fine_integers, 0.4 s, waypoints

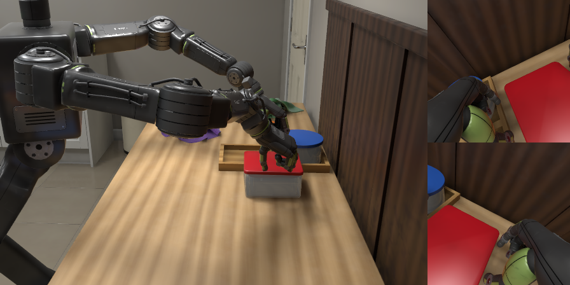R 588 -160 103, 5 26 -97, 96 -29 -3, 32, tips 15 14 125, 15 79 125, 6 43 75, -10 40 66, -21 39 60. L 639 10 109, -10 -24 -97, -96 29 3, 32, tips 15 -15 124, 15 -79 125, 6 -44 75, -10 -40 66, -21 -39 60. Base. Camera 159 -1147 591, 23 90 -37, 97 -25 0
58796,-15954,10262,-23730,-17533,-2911,3173,1536,1444,12462,1516,7891,12529,612,4342,7474,-971,4026,6610,-2113,3933,5968,63905,1017,10902,17372,-23352,1916,3150,1518,-1462,12411,1539,-7873,12524,609,-4351,7491,-1020,-4019,6624,-2127,-3910,5989,0,0,0

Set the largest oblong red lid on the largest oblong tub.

57951,-15976,11079,-24165,-17348,-3286,3238,1548,1391,12465,1519,7944,12537,614,4347,7418,-978,4086,6576,-2087,3932,5979,63311,988,11110,17171,-23652,2410,3210,1522,-1415,12411,1531,-7909,12525,609,-4351,7392,-1075,-4028,6603,-2079,-3913,5996,-2,-1,-4
